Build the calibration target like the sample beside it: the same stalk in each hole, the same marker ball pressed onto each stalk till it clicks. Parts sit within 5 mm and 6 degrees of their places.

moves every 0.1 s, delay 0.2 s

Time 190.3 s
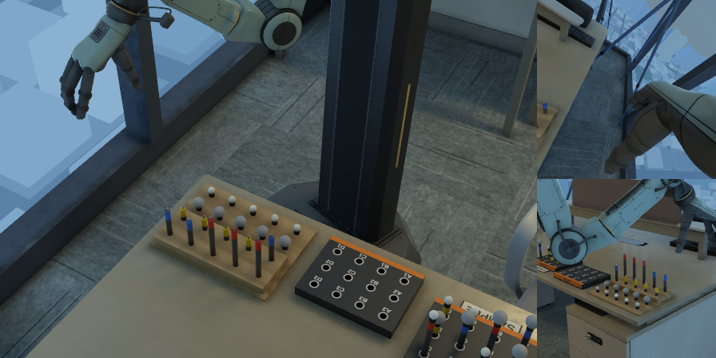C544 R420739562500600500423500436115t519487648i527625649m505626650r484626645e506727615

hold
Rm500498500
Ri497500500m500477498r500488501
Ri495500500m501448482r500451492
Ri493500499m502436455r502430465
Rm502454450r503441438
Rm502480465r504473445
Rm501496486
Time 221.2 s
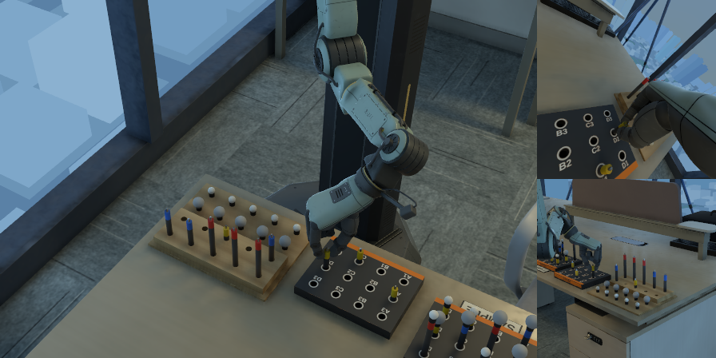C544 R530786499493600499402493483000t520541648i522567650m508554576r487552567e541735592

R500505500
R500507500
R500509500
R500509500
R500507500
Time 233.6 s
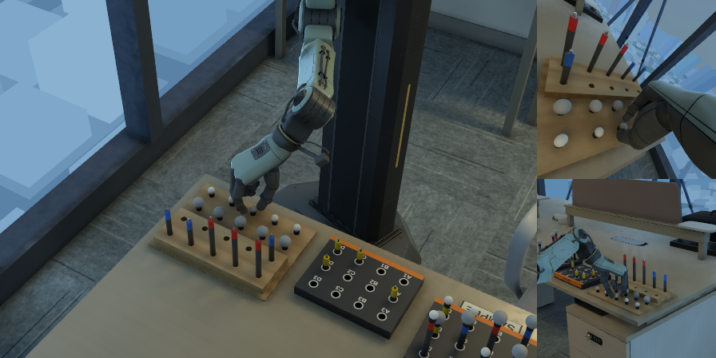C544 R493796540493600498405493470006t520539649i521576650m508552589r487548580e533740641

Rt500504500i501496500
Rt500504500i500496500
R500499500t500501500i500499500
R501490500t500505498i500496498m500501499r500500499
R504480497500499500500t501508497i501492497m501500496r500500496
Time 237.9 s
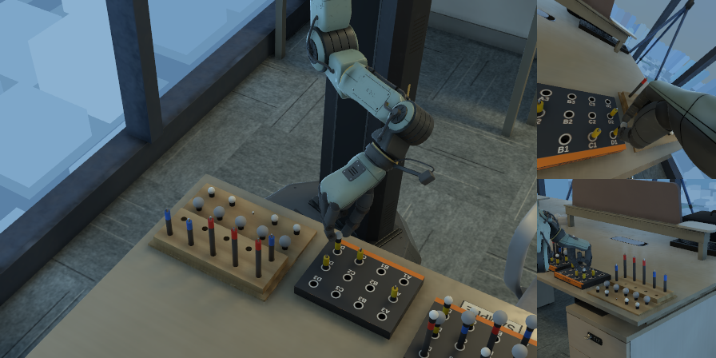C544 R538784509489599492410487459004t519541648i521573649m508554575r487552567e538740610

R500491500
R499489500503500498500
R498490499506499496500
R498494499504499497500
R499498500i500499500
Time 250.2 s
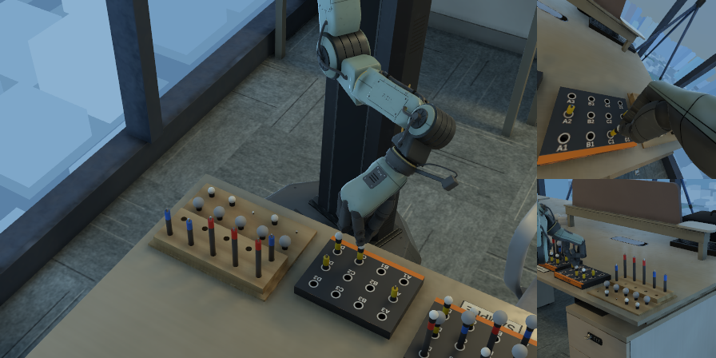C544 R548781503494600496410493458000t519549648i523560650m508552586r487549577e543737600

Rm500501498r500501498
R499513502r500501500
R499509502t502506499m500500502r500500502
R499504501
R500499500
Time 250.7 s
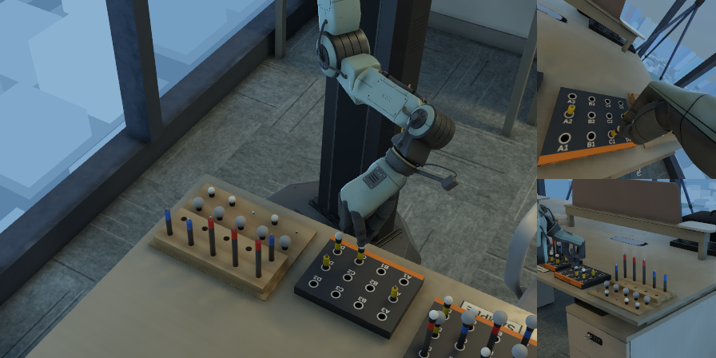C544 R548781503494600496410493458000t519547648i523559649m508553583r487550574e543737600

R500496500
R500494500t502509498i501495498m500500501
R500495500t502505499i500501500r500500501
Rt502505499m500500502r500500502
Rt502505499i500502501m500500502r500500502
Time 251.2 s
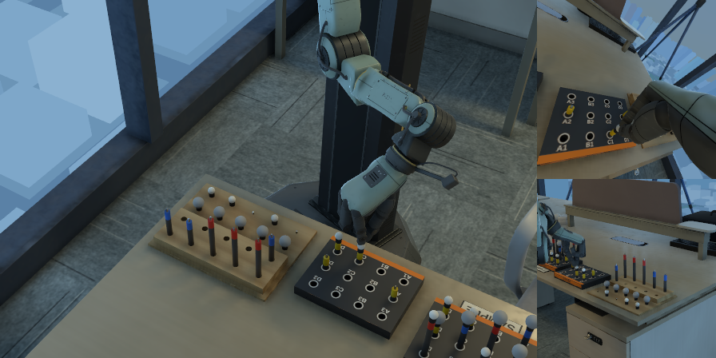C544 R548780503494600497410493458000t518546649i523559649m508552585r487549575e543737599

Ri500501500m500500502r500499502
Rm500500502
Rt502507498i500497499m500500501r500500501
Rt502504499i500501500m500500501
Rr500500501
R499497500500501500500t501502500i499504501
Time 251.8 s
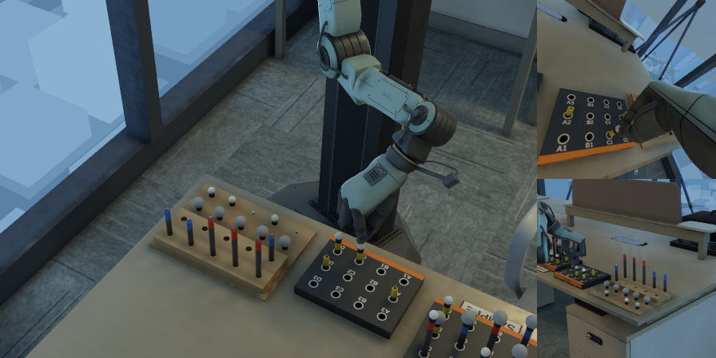C544 R548779503494600497410493458000t518546649i523560650m508552588r487549579e543737599

R495490501500502500500t501494500i498511502m500500501
R488486504500503500500t501485500i497522502
R477491508500506500500t501481499i497523501r500500501
R465497512500509500500i498520499
R455501515500512500500i499508498
R450505517500513501500
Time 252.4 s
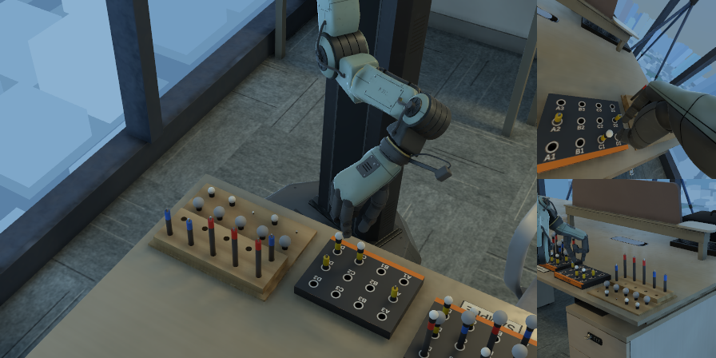C544 R543775505494600497407493463013t519533649i520578652m508552589r487548579e542737600

R450511517500513501500t501499500i500500499
R455517515500513501500
R465522511500512501500
R477524507500509501500
R490521503500505501500
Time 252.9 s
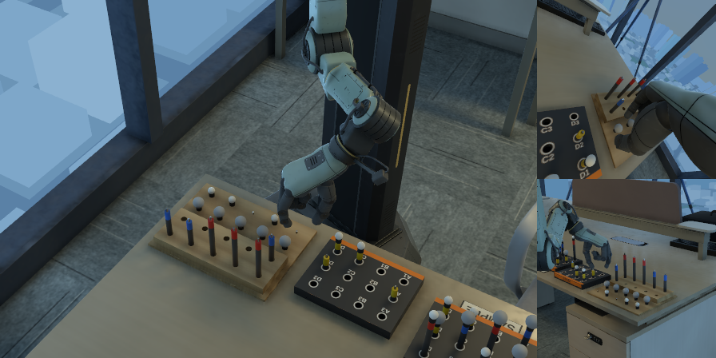C544 R515780514494600499401494488024t519526648i520586650m508552589r487548580e534739607

R497515501500503500500
R500507500
hold
hold
hold
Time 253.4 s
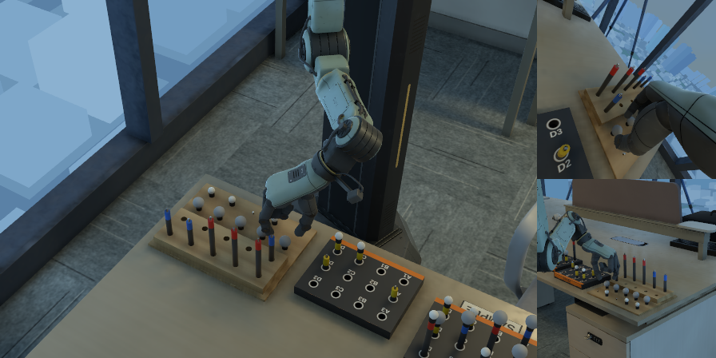C544 R510789516494600499400494496024t520526648i520586650m508552589r487548580e534739607

hold
R500508500t500502500i500498500
R500515501t500505500i500496500
R500514501
R501510500t500504500i500496500
R500505500t500503500i500496500
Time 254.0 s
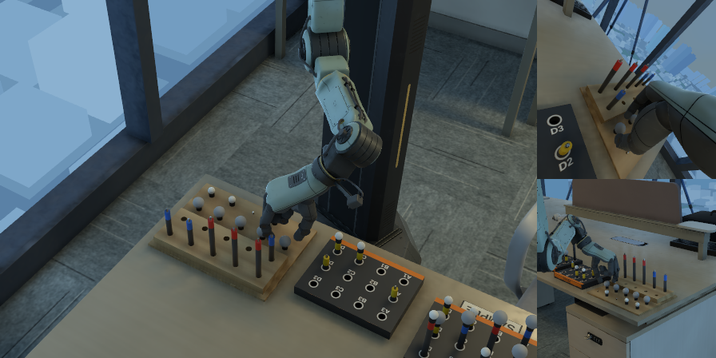C544 R510793516493600500400493496020t520529648i520584650m508552589r487548580e534739607

Rt500503500i501496500
R500500500t500503500i501496500
Rt500504500i501496500
Rt500504500i500496500
Rt500504500i500496500
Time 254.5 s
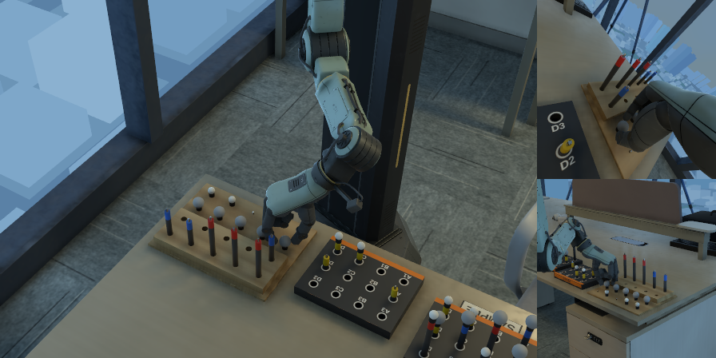C544 R510795516493600499400493496012t520534649i521578650m508552589r487548580e534739607

Rt500504500i500496500
R500498500t500501500i500499500
R500491500t500504498i501495498m500500498r500500498
R500483500t500508497i501491497m500500496r500500496
R503477498500498500500t500509497i501491497
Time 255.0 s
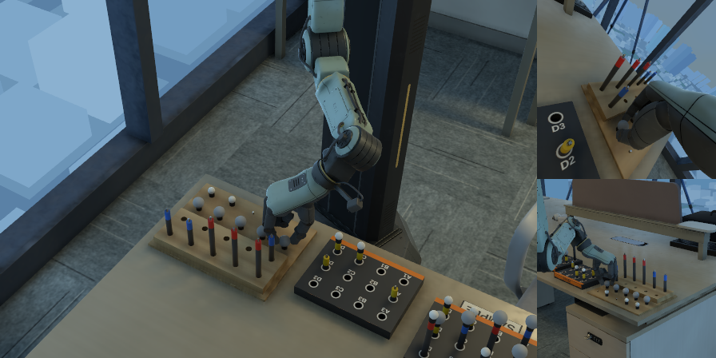C544 R510793515493600499400493496008t520537649i521575650m508552589r487548580e534739607

R507474494500495500500m500500496r500500496
R516476487501493501500m500500496r500500497
R525481480501491501500m500500496r500500497
R530486475500490500500m500500496r500500497
R530490475500490500500
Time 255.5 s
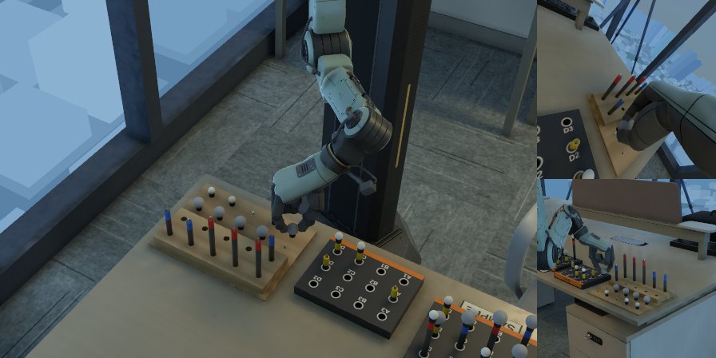C544 R517780510493600499401493485007t520538648i521574650m508553582r487548574e536738603

R526495479500491500500m500500496r500501497
R521498483500493499500
R513503489500495499500m500501497r500501497
R506507495
R502505499m500501498r500501498
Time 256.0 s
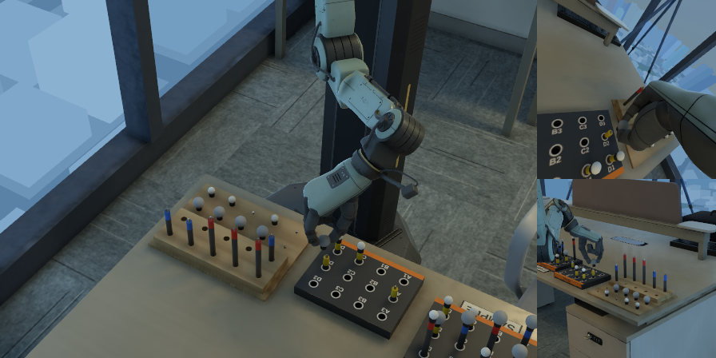C544 R530778499493600499405493471007t520538648i521574650m508553577r487549570e540736595

R500502500
Rr499502499
hold
hold
R500502500
R500505499
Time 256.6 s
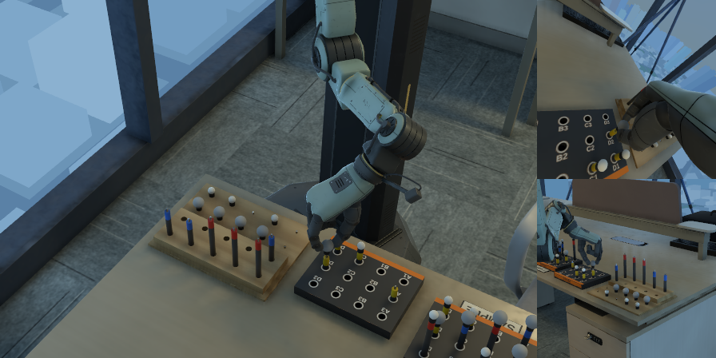C544 R531780499493600498405493470007t520538648i521574650m508554575r486552567e540736595

R500506499499500500500
R500504500
R500503501499500499500
hold
hold
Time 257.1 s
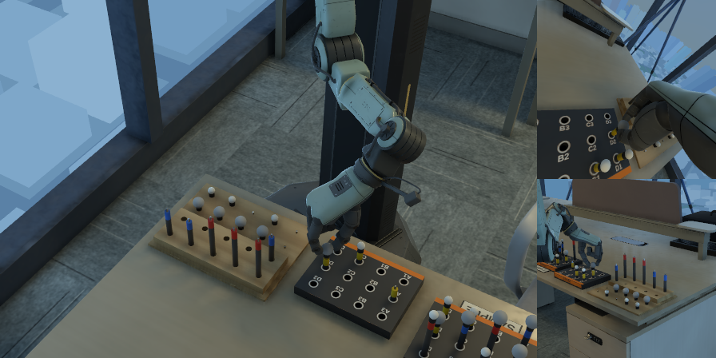C544 R531782498493600497405493470007t520538648i521574650m508554575r486552567e540736596

hold
Rt501504499i501496499
R500501500t501500500i500499500
Rt500499500i500501500
hold
Rt500499500i500501500
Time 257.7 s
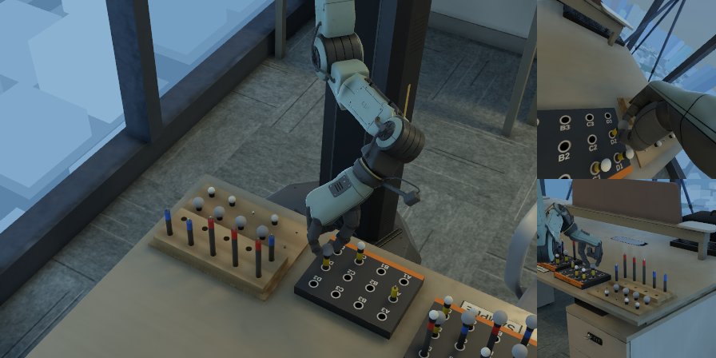C544 R531783498494600497405493470009t520536648i521575650m508554575r486552567e540736596

R500499500t500499500i500501500
R500494500
R500488500
R500486501501500500500i500501500m500499505r500498504
R499488501t500499500i500502500m500499507r501497507
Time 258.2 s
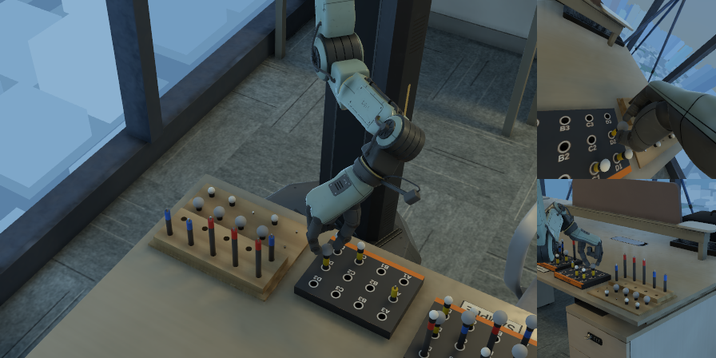C544 R531780498494600497405493470011t520535648i521576650m508554575r486552567e540736596

R499493500501500501500i499502500m500499509r501498509
R500498500t499498500m500500504r500499507
Rm500500503r500500505
Rm499500503
Rt500501500i500499500m499500506r500500502
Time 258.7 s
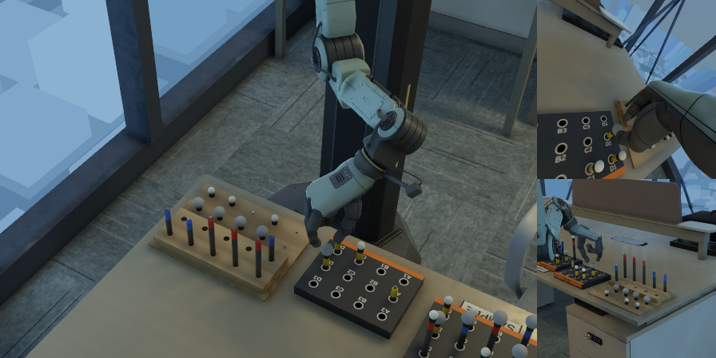C544 R531777499493600498405493470013t519534648i520579650m508552584r486549577e540736595

Rt500504500i500496500
R500501500
Ri500496500
Rt500502500i500496500
Rt500502500i500496500
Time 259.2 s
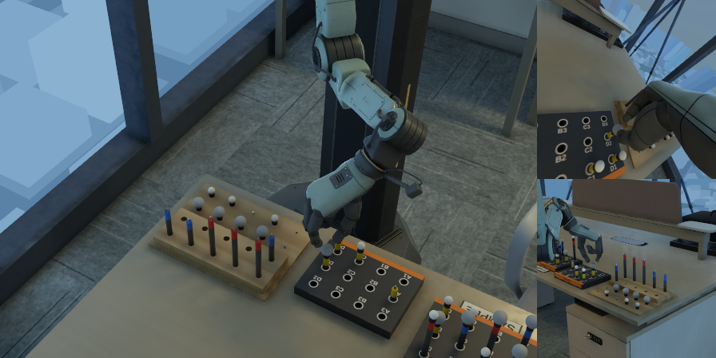C544 R531777499493600498405493470008t519537648i521575650m508552590r486549580e540736595

Rt500503500i500495500
Ri501495500
Rt500503500i501495500
Ri501495500
R500501500t500503500i500495500
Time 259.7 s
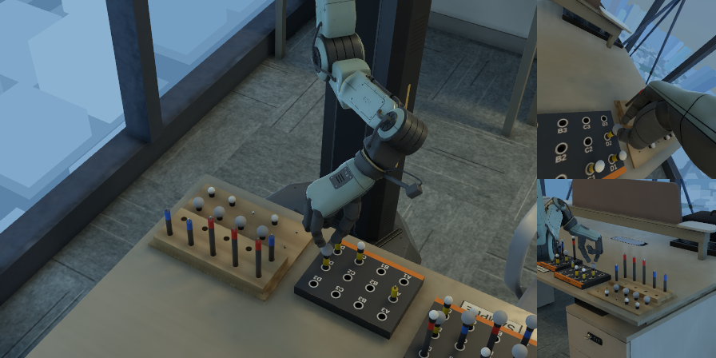C544 R531777499493600498405493470001t520540648i522568650m508552590r486549580e540736595

Rt500503501i500495500
Rt500503501
Rt500504500
R500501500t500506500
R500506500t500506500
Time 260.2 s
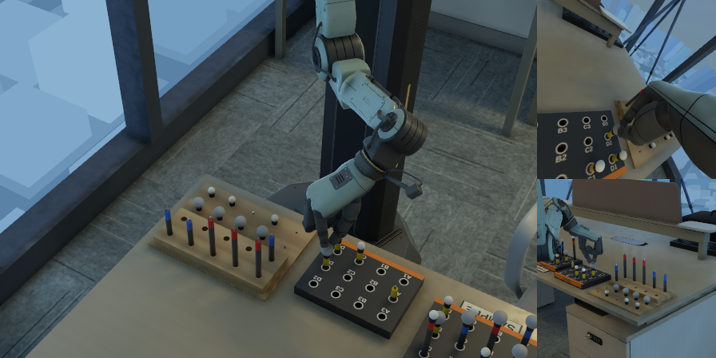C544 R531777499493600498405493470000t520545649i522562650m508552590r486549580e540736595

R500511501t500505498i501495498m500500499
R500513502t501507497i502491497m500500497r500500498
R500517504r500500497
R499517503m500500497
hold
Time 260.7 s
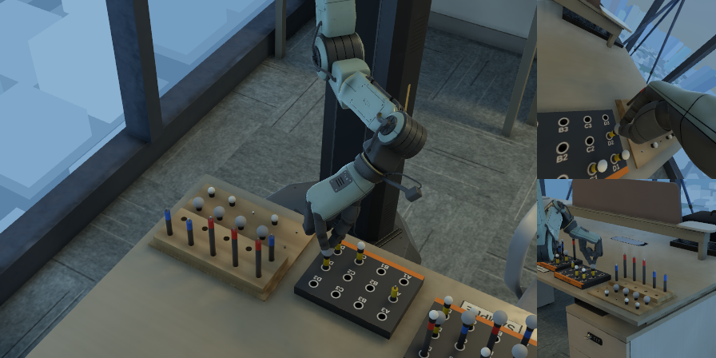C544 R531779499493600497405492470000t520547649i523562650m508552587r486549578e540736596

R499513502
R500509501
R500504501
R500499500
R499496500r500500499
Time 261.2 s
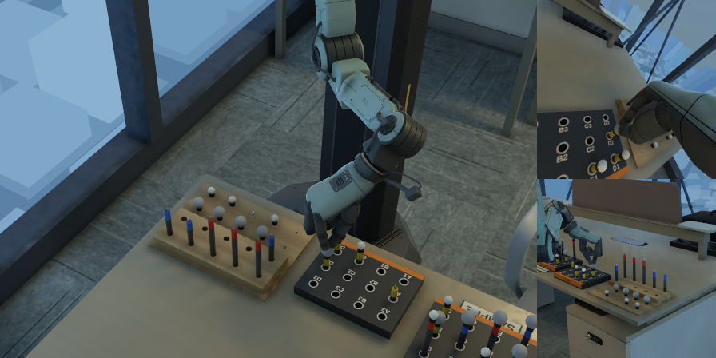C544 R531779499493600497405493470000t520547649i523561650m508553586r486549577e540736595

R499494500i500495498
R500495500i500494498
Rt501508498i501493498m500500499
Rt501509497i501491497r500500499
Rt502510497i502489496m500500498
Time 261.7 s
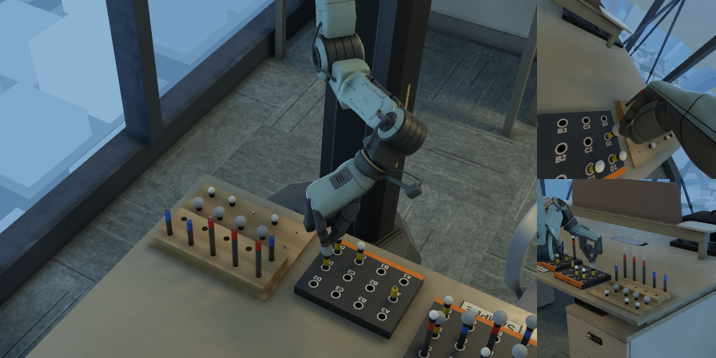C544 R531777499493600498405493470000t519547648i523561650m508553586r486549576e540736595

Rt502509498i501493498
Rt502507498i501496499m501500500
Ri500497499r500500501
Rt501503499i500501500m500500501
R499497501t501501499i500502500m500500501
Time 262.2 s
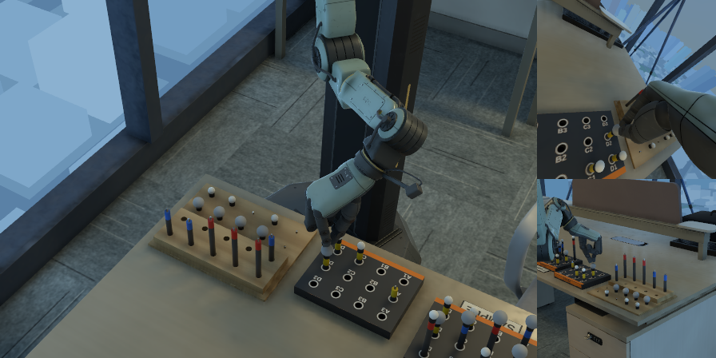C544 R531777499493600498405493470000t519547649i523561650m508553584r486549575e540736595

R497491503t501494500i499508501m500500503r500500502
R492490507500501500500t501486500i498516501m500500504r500500503
R485496514500502500500t501484500i498518500m500500504r500500503
R478503522500503500500t500489500r500500502
R472506528500505500500i499506499
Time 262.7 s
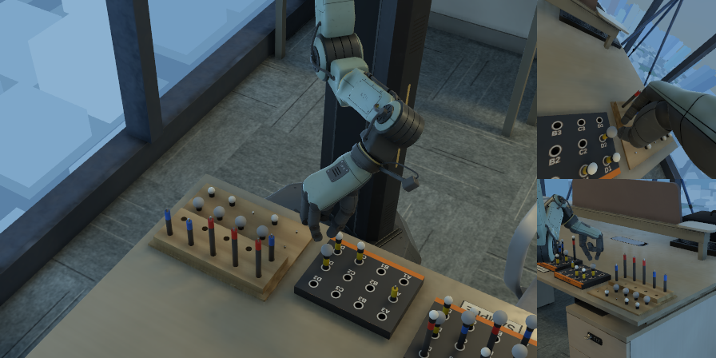C544 R527774502493600498404493472010t520535648i521576651m508552589r486549579e539737598

R468508532500505500500
R466509534500505500500
R465510535500505500500
R466510534500505501500
R466510533500506501500
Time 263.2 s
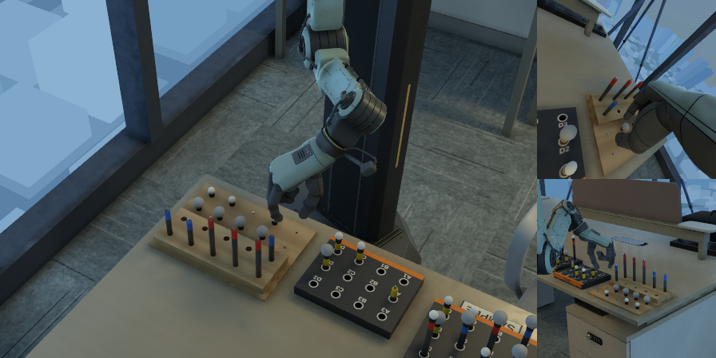C544 R509778520494600498402494480018t519530648i520582650m508552590r486549579e533741615

R465511534500506501500
R466511534501505501500
R467511533501505501500
R470511530500505501500
R475511525500504501500
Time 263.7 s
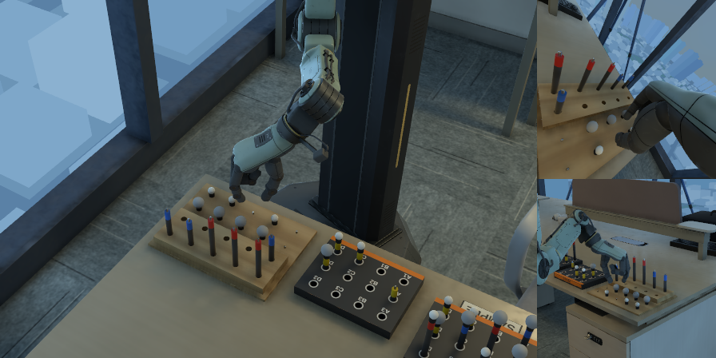C544 R492783537494600499401494489018t519530648i520582650m508552590r486549579e532741628

R482510518500503501500
R490510510500502501500
R495508504
R498504501t500501500
hold
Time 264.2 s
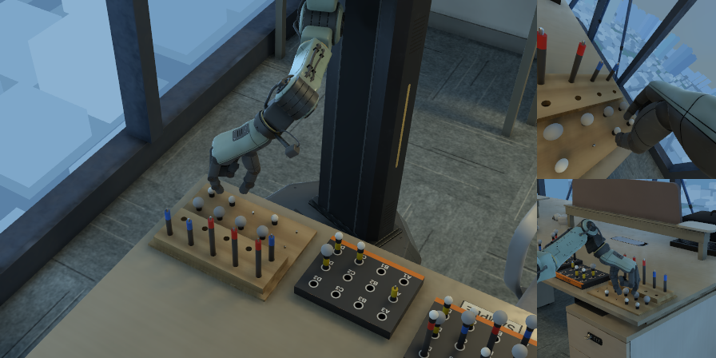C544 R482790548493600499400493495018t519530648i520582650m508552590r486549579e534741638

hold
hold
hold
R501508500t500502500i500498500
R501515500t500504500i500496500
R500514500
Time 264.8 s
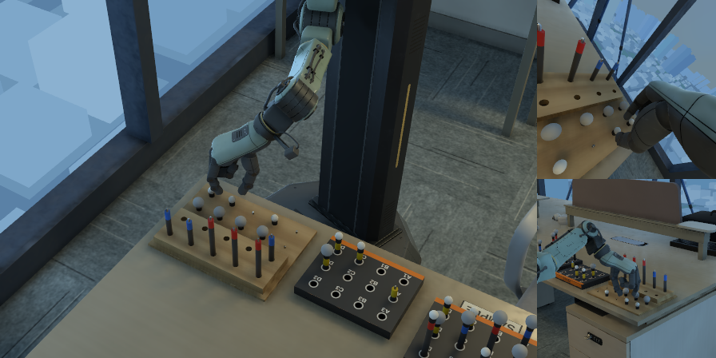C544 R481790548493600499400493495017t519531648i520582650m508552590r486549579e534741638

R500510500t500504500i501496500
R500505500t500503500i501496500
Rt500503500i501496500
Rt500503500i500496500
Rt500503500i500496500
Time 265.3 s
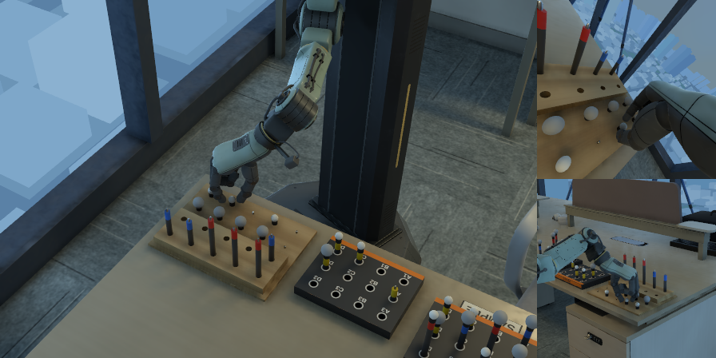C544 R482796548493600500400493495008t520537648i521575650m508552590r486549579e534741638

Rt500504500i500496500
Ri500496500
R501499500t500499500i501496500
R502492498t500502499i501497499
R506484495t500507498i501494498m500500497r500500498
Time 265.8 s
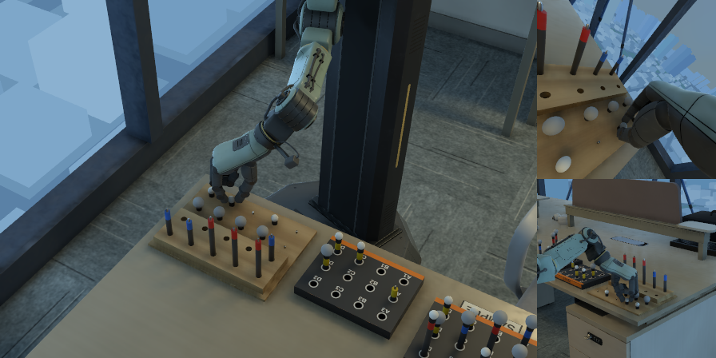C544 R482796548493600500400493495003t520540649i521571651m508552590r486549579e534741638

R515480487t501511497i501492497m500499496r500500496
R525480479500499500500
R532482473501498499500t501510497i501491497m500500496r500500497
R536482469501498499500m500500496r500500497
R538483467500498500500m500500496r500500497
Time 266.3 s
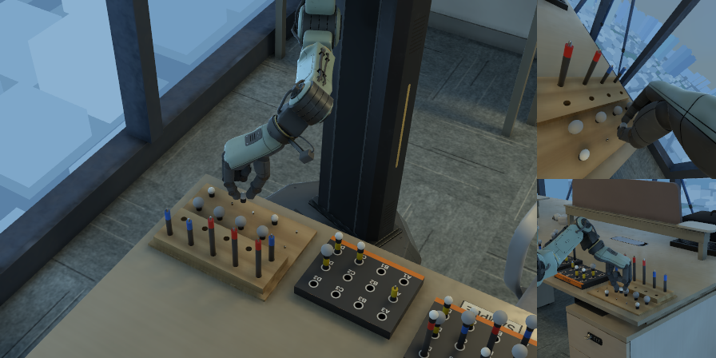C544 R490787541492600499400492494000t520541648i522570650m508552586r486549576e532741634

R538484467500498499500m500500496r500501497
R538485467500498499500m500500496r500501497
R539486467
R539487467500498499500m500500497r500501497
R539488466
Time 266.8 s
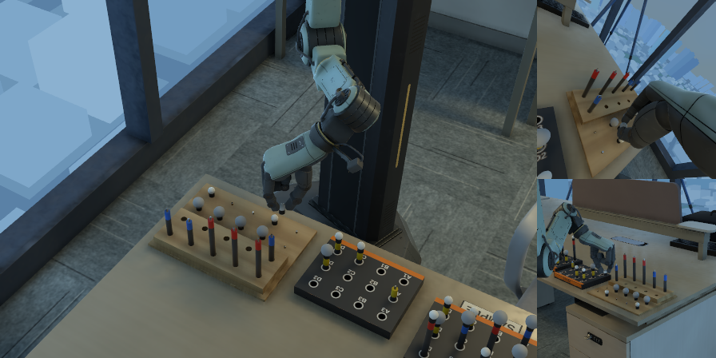C544 R513777521492600499401492491000t520541648i521570650m508552579r486550571e534740611

R539489467500498499500m500501498r500501498
R539490467500498499500
R539492467500498499500
R539493466500498499500
R539495466500498499500
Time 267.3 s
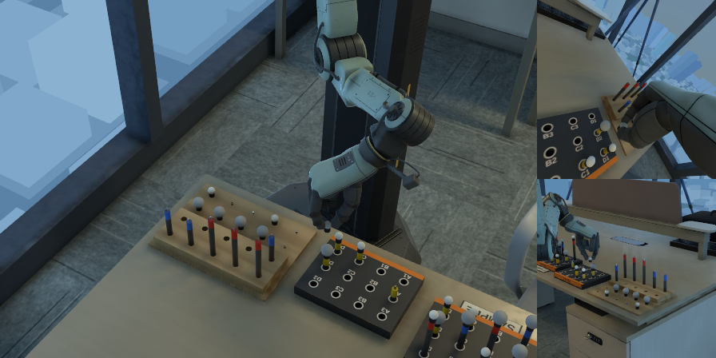C544 R533771503493600499401493488001t520541648i521570650m508553577r486551568e541736594

R539498467500498499500
R538503468
R536507470499498500500
R528514476
R520520483499498499500
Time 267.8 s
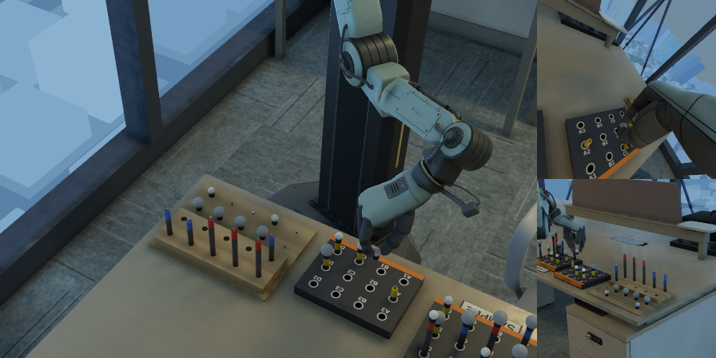C544 R557772483492600499401492485001t520541648i521570650m508553576r486551568e556721571

R510520491
R503516498
R500509500
hold
R499501501
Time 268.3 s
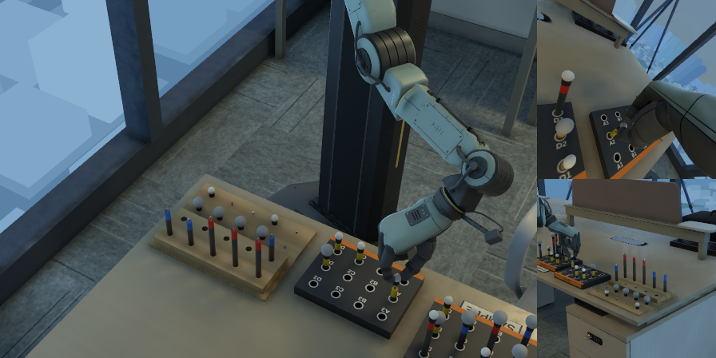C544 R562780478493600499402493483001t520541648i521570650m508553576r486551568e560716566

hold
hold
hold
R500502500
R500505500
R500506500
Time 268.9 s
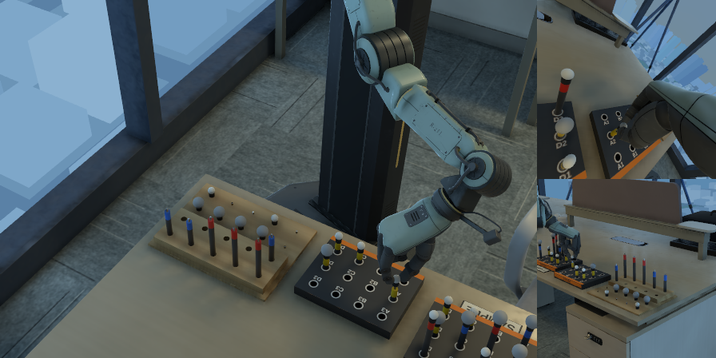C544 R562781478493600498402493483001t520541648i521570650m508553576r486551568e560717567

R500505500499500500500
hold
R500501501499500500500
hold
hold
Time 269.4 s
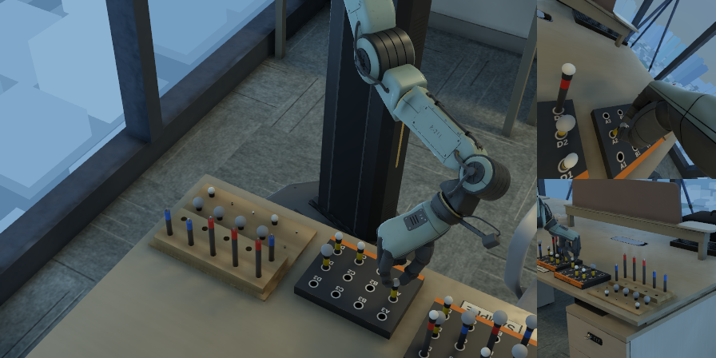C544 R562783478493600498402493483001t520541648i521570650m508553576r486551568e560717567

Rt501507498i501493498m500501499r500501499
R500501500t500502499i500498499m500501500r500501500
Rt500499500i500501500m500499500r500499500
Rm500499501r500499501
Rt500499500i500501500
R500499500t500499500i500501500
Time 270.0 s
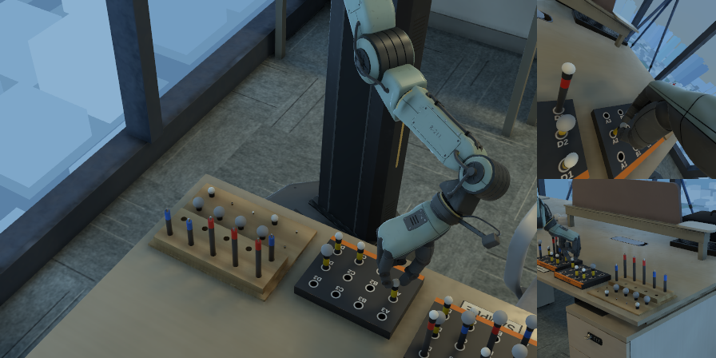C544 R562784478493600497402493483003t520540648i521571650m509553576r486551568e560717567

R500495500t500498500i500501500
R500491500t500499500
R500489500501500500500i499502500m500500502r500499502
R500490501502500500500m500497504r500498506
Rm500499508r500499506
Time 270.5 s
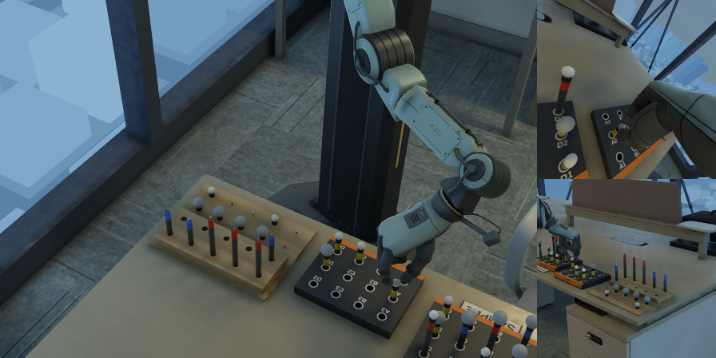C544 R562781478493600497402493483005t519538648i521572650m509553577r486551568e560717567

Ri500501500m499501506r500499507
Rm499500505r500500505
Rm500500503r500500504
Ri500498500m500500505
Rt500503500i500495500
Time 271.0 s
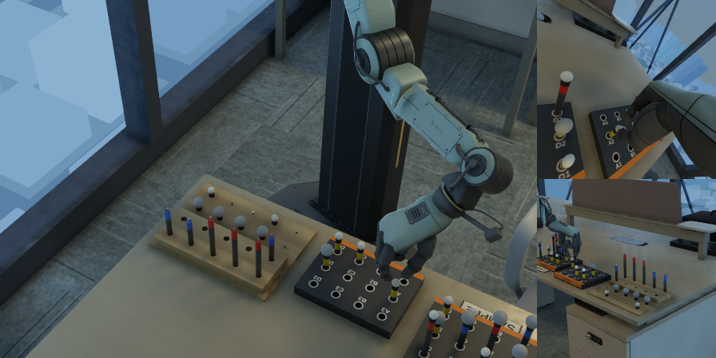C544 R562779479493600499402493483006t519538648i521575650m508552586r486549578e560717567

R500501500
Rt500503500i501495500
Rt500503500i501495500
Ri501495500
Rt500503500i501495500
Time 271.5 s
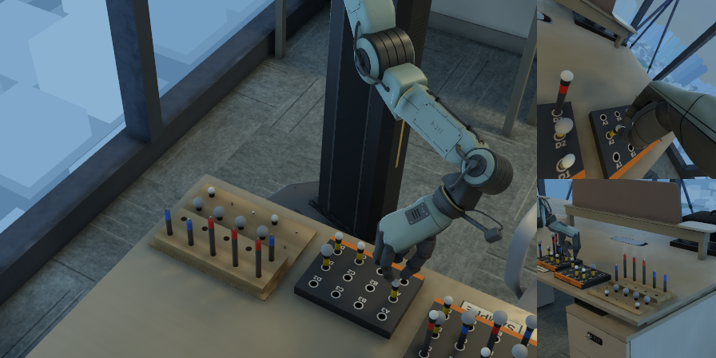C544 R562779479493600499402493483000t520541648i522569650m508552590r486549579e560717567

Rt500503501i500496500
Rt500503501i500497500
Rt500504500
R500501500t500504500
R499506500t501510497i502490497m500500498r500500499
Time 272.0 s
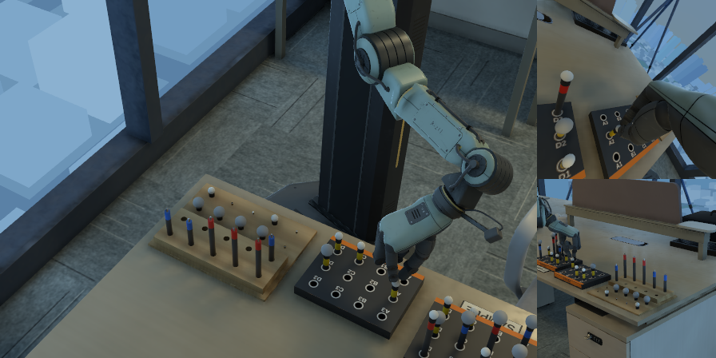C544 R562779479493600499402493483000t520545649i522563651m508552590r486549579e560717567

R499511501t502522491i504477490m500500496r500500497
R500514502t501515494i503483493r500500496
R500518504t501509497i501490496m500500496
R499518503t500505499i500494498m500500496r500500497
Rm500500498
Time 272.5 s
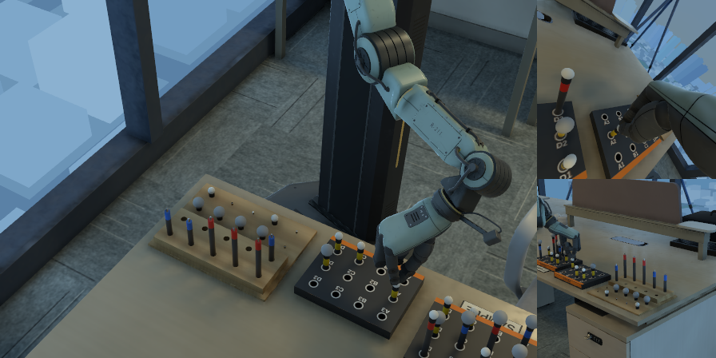C544 R562781478493600498402493483000t519549648i524560650m508552586r486549576e560716566

R499514502r500501500
R499510502
R499505502m500500502r500500502
R499500501
R499497501
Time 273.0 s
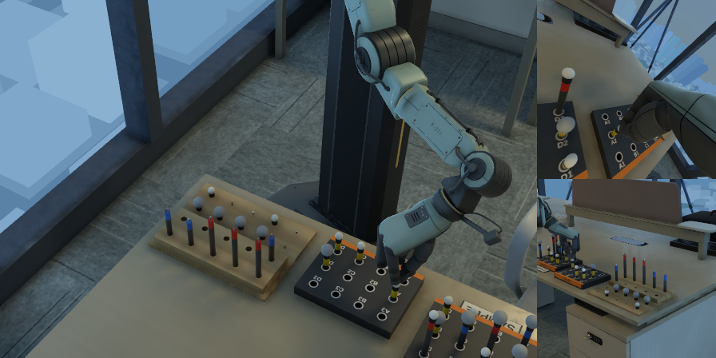C544 R563781478493600498402493483000t518549648i523560650m508552583r486550575e560717566

R499494501i501493498
R500495500t502507498
Rt502503499i500499500m500500501r500500501
Rt502502500i500502501m500500502r500499502
Rt502504499i500501500m500500503r500499503
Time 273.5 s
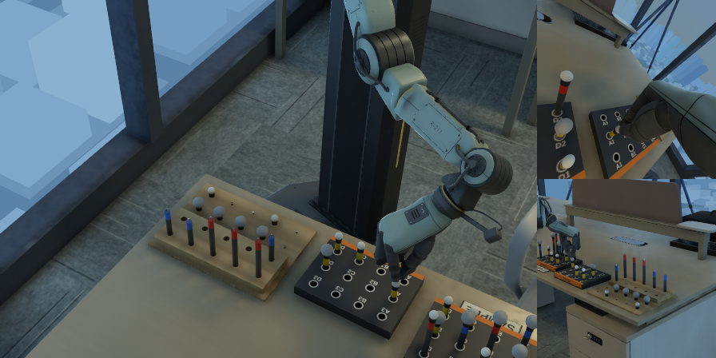C544 R562779479493600499402493483000t518547649i523560650m508552585r486549576e560717566

Rt503510498i501494498m500500502r500500501
Rt503514496i502487496m500500499r500501499
R499498501t503513496m500500497r500501498
R497492502t503506497i501494497m500500499r500500499
R492487503t502493499i499508500m500500502r500499502
